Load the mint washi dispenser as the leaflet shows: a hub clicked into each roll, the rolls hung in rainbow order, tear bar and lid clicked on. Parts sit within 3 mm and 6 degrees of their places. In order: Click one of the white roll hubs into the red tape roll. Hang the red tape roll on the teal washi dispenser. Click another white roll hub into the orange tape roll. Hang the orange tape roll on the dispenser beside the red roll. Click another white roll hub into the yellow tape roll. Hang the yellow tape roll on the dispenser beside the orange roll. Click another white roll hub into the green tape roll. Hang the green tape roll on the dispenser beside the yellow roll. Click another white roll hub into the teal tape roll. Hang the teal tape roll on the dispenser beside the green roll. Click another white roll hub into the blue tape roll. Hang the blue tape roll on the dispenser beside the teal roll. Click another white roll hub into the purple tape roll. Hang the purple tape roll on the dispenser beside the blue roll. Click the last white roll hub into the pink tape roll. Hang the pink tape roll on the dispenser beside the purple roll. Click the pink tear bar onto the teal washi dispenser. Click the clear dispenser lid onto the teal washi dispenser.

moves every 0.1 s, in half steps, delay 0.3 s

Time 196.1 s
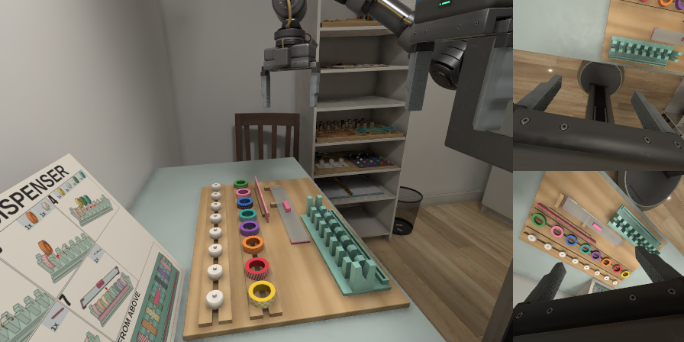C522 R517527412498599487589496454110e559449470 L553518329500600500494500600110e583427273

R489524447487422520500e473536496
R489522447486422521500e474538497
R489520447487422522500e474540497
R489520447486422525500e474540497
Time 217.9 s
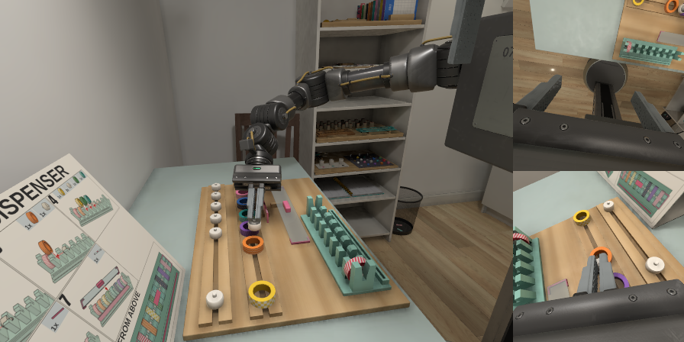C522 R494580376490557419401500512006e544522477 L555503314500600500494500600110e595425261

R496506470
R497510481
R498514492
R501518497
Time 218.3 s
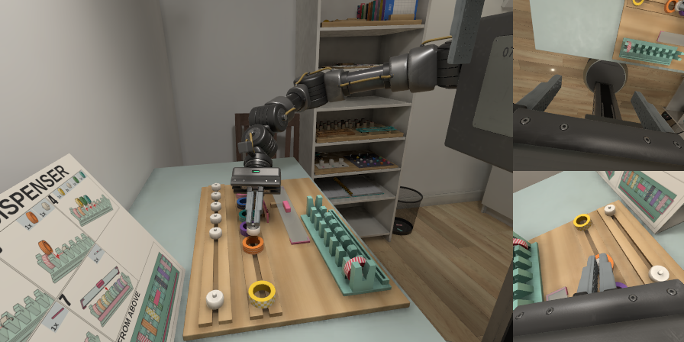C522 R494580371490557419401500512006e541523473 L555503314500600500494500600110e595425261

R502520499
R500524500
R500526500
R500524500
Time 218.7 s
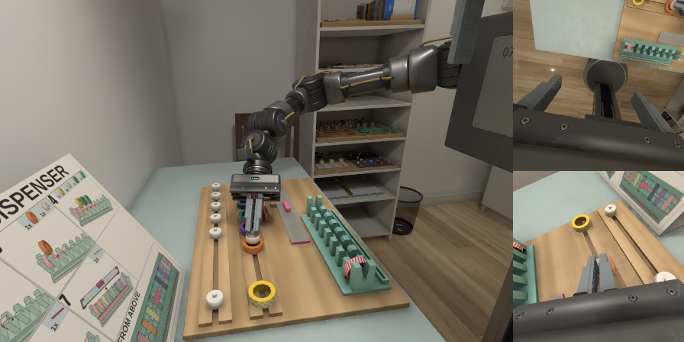C522 R493583368490557419401500512006e541525470 L555503314500600500494500600110e595425261

R500522500
R501524502
hold
hold
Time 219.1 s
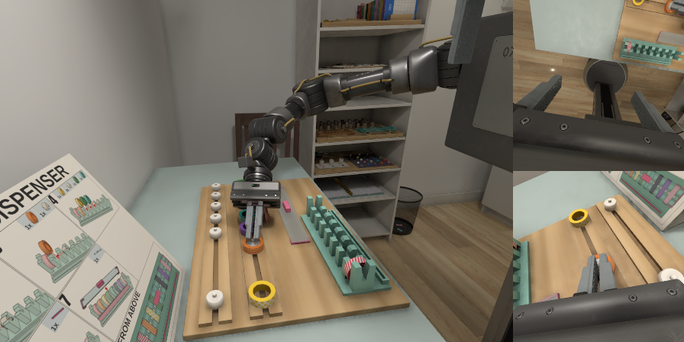C522 R493587368490557418401500512006e541528470 L556503314500600500494500600110e595425261

R500510500
R500498500504502498540
R500496500504500498540
R500496500502500499540
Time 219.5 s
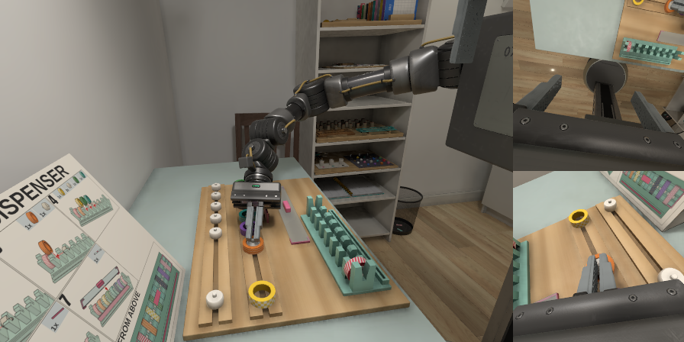C522 R493587368490556418401499512006e541528470 L556503314500600500494500600110e595425261

R500496500501500502540
hold
R500498500500500500500
hold
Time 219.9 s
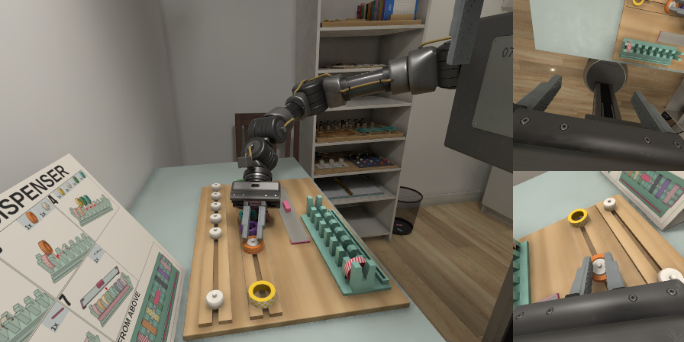C522 R493587368490557419401500513027e541527470 L555503314500600500494500600110e595425261

hold
R500502500
R502514499
R503526501
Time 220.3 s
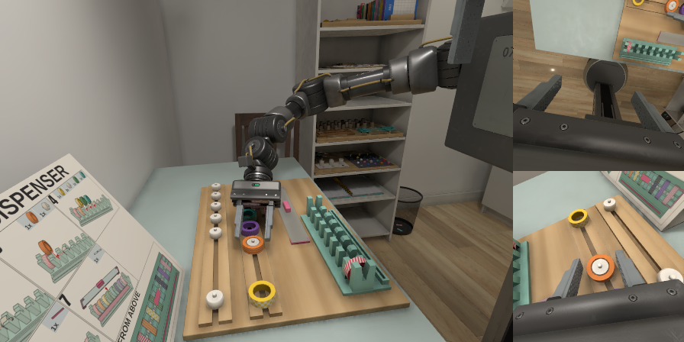C522 R493586368489557419401500513052e541527470 L555503314500600500494500600110e595425261

R500522500
R498510501500500500478
hold
hold
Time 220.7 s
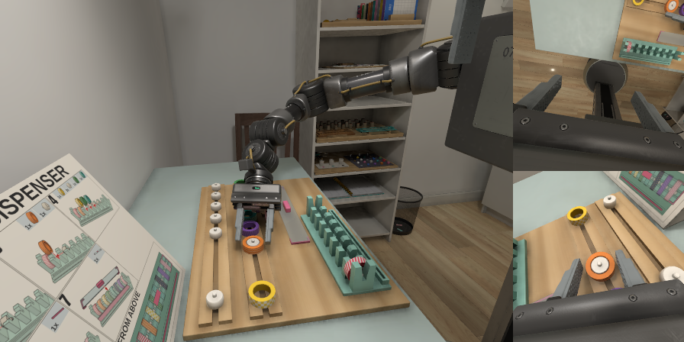C522 R494589368489557419401500513052e541529469 L556503314500600500494500600110e595425261

hold
R502498499
R502490499
R502480499501502497500
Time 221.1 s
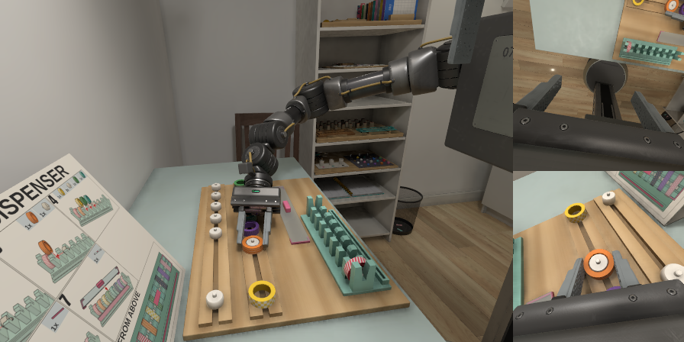C522 R493590368489557419401500513044e541530469 L555503314500600500494500600110e595425261

R505462497501510488500
R511448495500520473500
R519440493499536453500e499470512
R526442489499552436500e496470506
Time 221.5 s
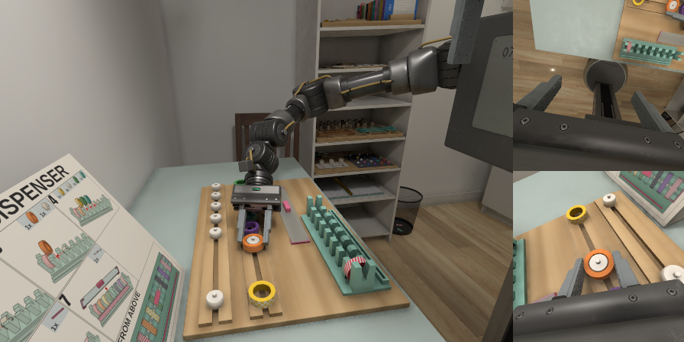C522 R494588368489558419401500513043e541528470 L555503314500600500494500600110e595425261

R536450487501558426500
R545456482502560423500
R551462481502562423500
R555470479499562422500
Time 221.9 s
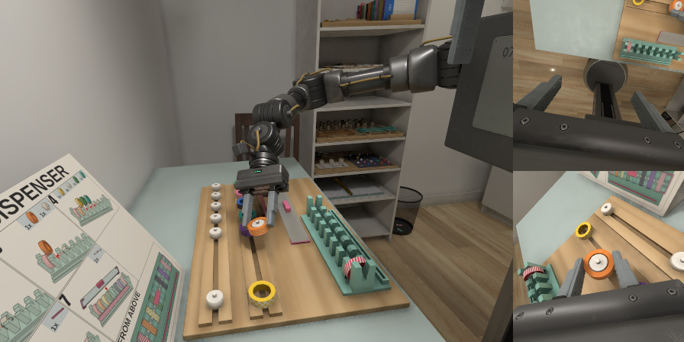C522 R497577366488561422413531538043e541523472 L555503314500600500494500600110e595425261

R558478478499560422500
R561486478500560424500
R564492477502562423500e490500480
R566498476501562421500e491506478
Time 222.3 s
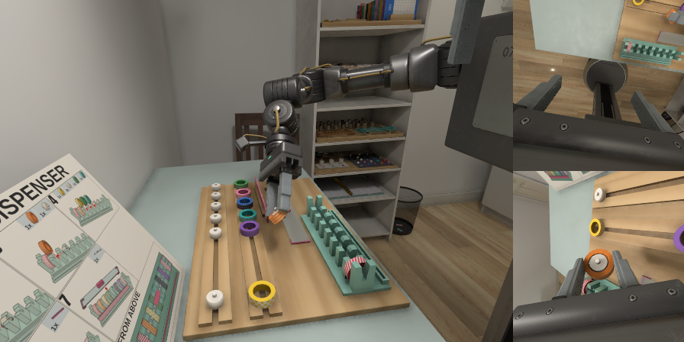C522 R508568362490568427467567567043e539520470 L555503314500600500494500600110e595425261

R566504476501562421500e494512483
R566514476499562422500
R563524479499562422500
R557532480500560424500
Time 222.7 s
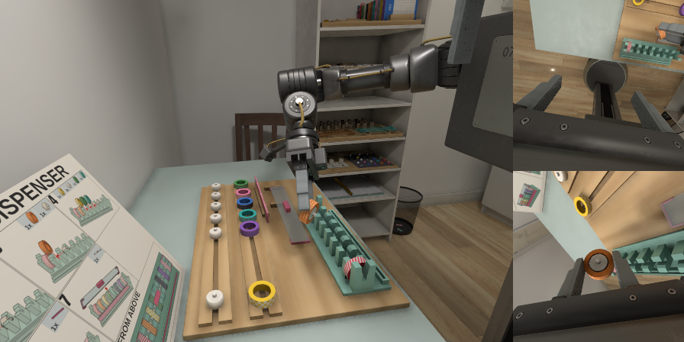C522 R521566357497572430538565566043e537521466 L555503314500600500494500600110e595425261

R544538485500552433500
R529538490500544446500
R513530496499526467500
R506520499499510485500
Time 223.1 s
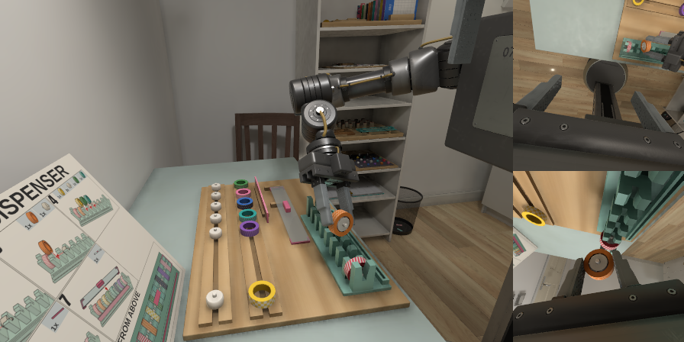C522 R535571353506571429590527535043e538528462 L555503314500600500494500600110e595425261

R503510501500504496500
hold
hold
R500506500
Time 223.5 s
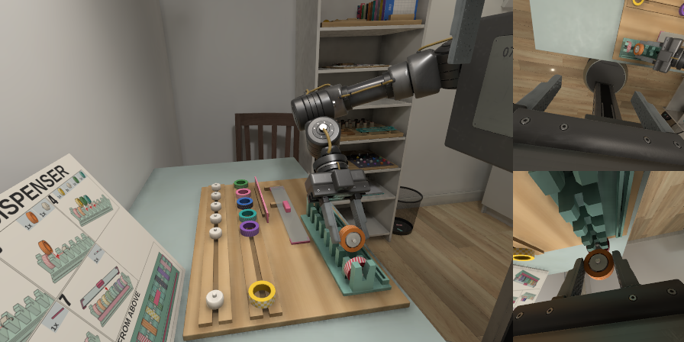C522 R539578351510568427599500514043e540536462 L555503314500600500494500600110e595425261

R498514501
R499512503
R500504504
R500500504
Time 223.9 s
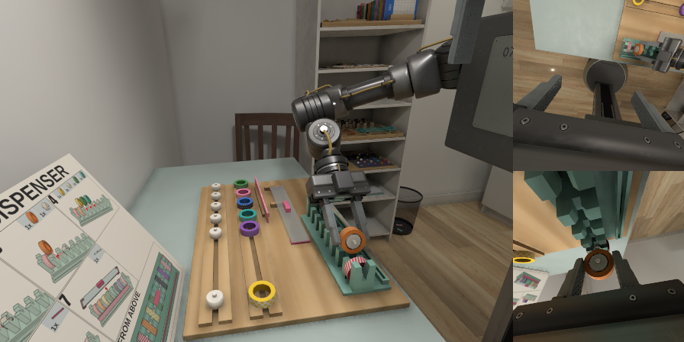C522 R539578351510568427599500513043e540537463 L555503314500600500494500600110e595425261

R499502503
R500506500502500499500
R500508500
R500506500
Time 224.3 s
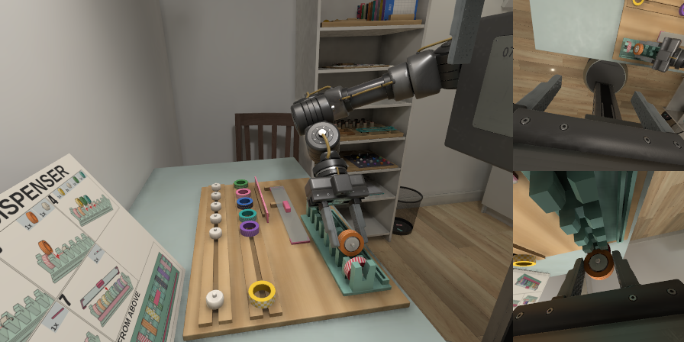C522 R539580352510568427599500513043e541538463 L555503314500600500494500600110e595425261

hold
hold
R502504499508500503500
R501508497515500504500
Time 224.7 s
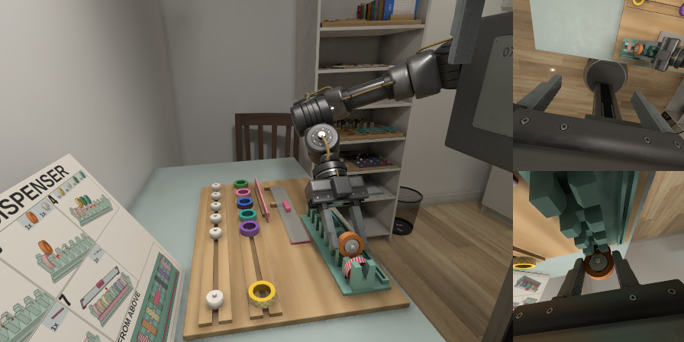C522 R539581352510569428599500514043e541538463 L555503314500600500494500600110e595425261

R499512498517500503500
R499514498516500501500
R501518497517500503500
R501520497515500504500
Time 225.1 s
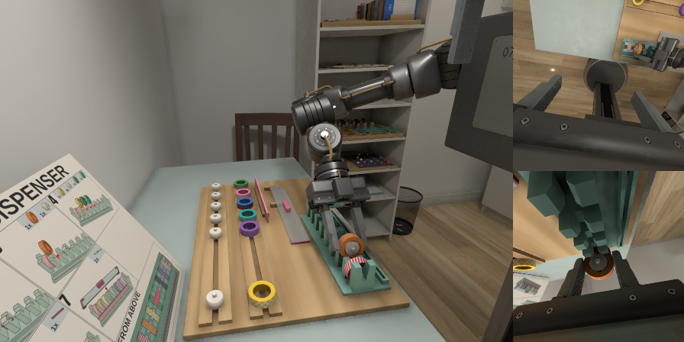C522 R539582352509572432599501513043e539536460 L556503314500600500494500600110e595425261

R502518499512500501500
R500514500507500501510
R500508500504500500509
hold
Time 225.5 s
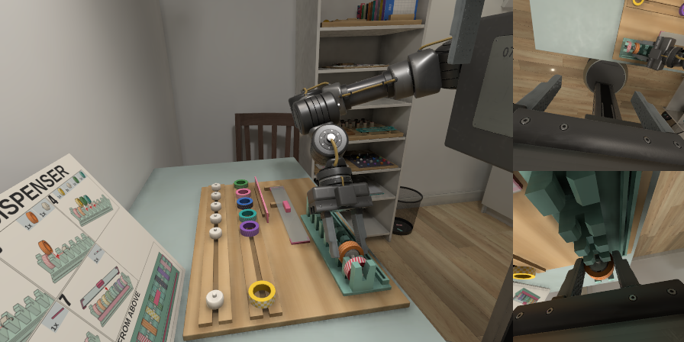C522 R539586351508580441599500514043e536534453 L555503314500600500494500600110e595425261

hold
R500498500
R500490500e496486502
R497476499499498503500
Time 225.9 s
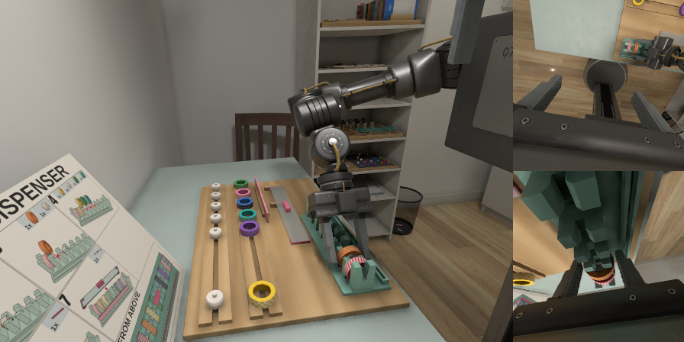C522 R539588351508582444599500513052e535533451 L555503314500600500494500600110e595425261

R489456496499490512500
R479440495501476524500
R463434489501458542500
R447440484500442558500
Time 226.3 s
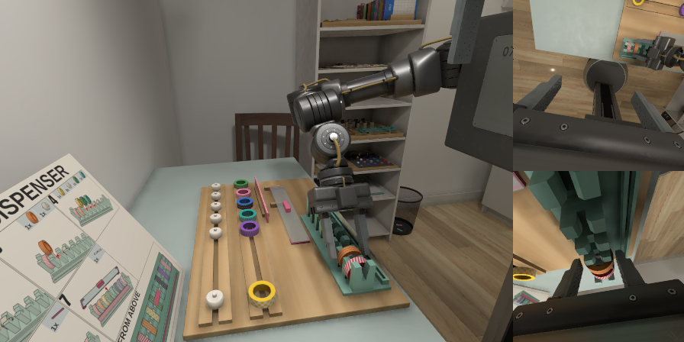C522 R538585351507582444599502515052e534531451 L555503314500600500494500600110e595425261

R436450480499434565500
R427460479501432569500
R422470479499432570500
R423478476499432570500e497478495
